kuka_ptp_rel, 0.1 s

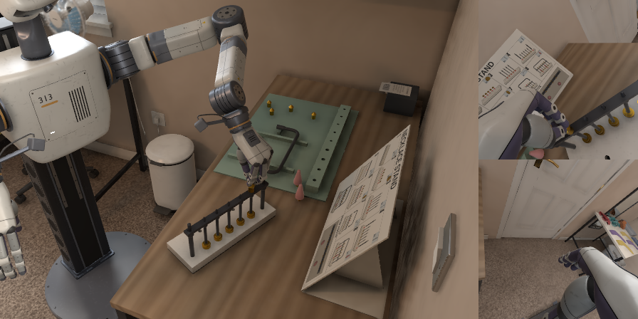R joints 91 71 -69 134 -112 103 -100, 441 -299 242, 0 0 -100, 91 -41 0, 96, tips 15 -12 123, 21 106 124, 4 106 125, -13 107 122, -28 104 102. L joints 114 54 -117 110 68 -55 60, 584 231 159, 2 0 -100, -100 9 -2, 0, tips 15 -42 124, 24 -49 125, 6 -51 124, -10 -41 60, -21 -40 54. Torso joints 634. Base. Camera 1135 -402 897, -53 57 -62, 73 68 -1

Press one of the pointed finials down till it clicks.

; hold
